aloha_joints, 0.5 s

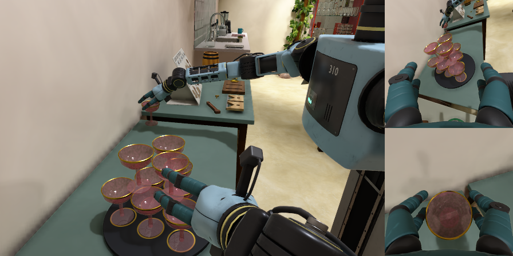R joints 56 60 -62 59 48 -33 129, 661 -581 138, 71 -32 -63, -41 -91 0, 74, tips 19 -46 131, 19 45 131, -19 49 131, -19 -49 131. L joints -14 37 34 127 -73 87 -166, 378 244 275, 32 -86 -40, -91 -17 -38, 112, tips 19 66 131, 19 -66 131, -19 -66 131, -19 66 131. Torso joints 691. Base. Camera 377 568 544, 6 -90 -42, -100 -7 2
[-0.250, 0.643, 0.587, 2.210, -1.266, 1.522, -2.891, 1.00, 0.019, 0.066, 0.131, 0.019, -0.066, 0.131, -0.019, -0.066, 0.131, -0.019, 0.066, 0.131, 0.970, 1.051, -1.089, 1.030, 0.835, -0.578, 2.245, 0.66, 0.019, -0.046, 0.131, 0.019, 0.045, 0.131, -0.019, 0.049, 0.131, -0.019, -0.049, 0.131, 0.691, 0.000, 0.000, 0.000]

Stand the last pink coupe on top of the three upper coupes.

[-0.250, 0.644, 0.587, 2.210, -1.266, 1.522, -2.890, 1.00, 0.019, 0.066, 0.131, 0.019, -0.066, 0.131, -0.019, -0.066, 0.131, -0.019, 0.066, 0.131, 0.968, 1.114, -1.093, 1.164, 0.826, -0.620, 2.283, 0.69, 0.019, -0.046, 0.131, 0.019, 0.047, 0.131, -0.019, 0.043, 0.132, -0.019, -0.044, 0.131, 0.691, 0.000, 0.000, 0.000]
